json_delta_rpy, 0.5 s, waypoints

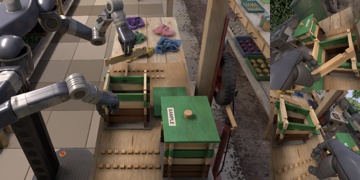R 429 -285 297, 0 0 -100, 70 71 0, 21, tips 15 28 125, 24 65 125, 7 65 125, -10 40 66, -21 39 60. L 478 104 343, 1 -1 -100, -54 84 -2, 8, tips 15 -35 125, 24 -58 126, 6 -58 125, -10 -43 56, -22 -42 51. Base. Camera 597 -1029 1025, -5 77 -63, 100 4 -3

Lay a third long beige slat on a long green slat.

{"right": {"position": {"x": 0.3, "y": -0.8, "z": -0.5}, "grip": 0.23, "thumb": {"thumb_x": 0.1, "thumb_y": -0.2, "thumb_z": 0.0}, "index": {"index_x": 0.0, "index_y": 0.1, "index_z": 0.0}, "middle": {"middle_x": 0.0, "middle_y": -0.1, "middle_z": 0.0}, "ring": {"ring_x": 0.0, "ring_y": 0.1, "ring_z": -0.1}, "little": {"little_x": 0.2, "little_y": -0.1, "little_z": 0.0}}, "left": {"position": {"x": 2.3, "y": -167.5, "z": -14.6}, "rotation": {"roll": 0.0, "pitch": 0.0, "yaw": -29.2}, "grip": 0.00, "thumb": {"thumb_x": 1.0, "thumb_y": -9.1, "thumb_z": -2.6}, "index": {"index_x": -0.9, "index_y": 5.2, "index_z": -1.9}, "middle": {"middle_x": -0.3, "middle_y": 4.5, "middle_z": -1.8}, "ring": {"ring_x": -0.1, "ring_y": -0.2, "ring_z": -0.1}, "little": {"little_x": 0.4, "little_y": 0.0, "little_z": -0.1}}, "base": {"forward": 0.2, "left": 0.0, "turn_left": 0.0}}
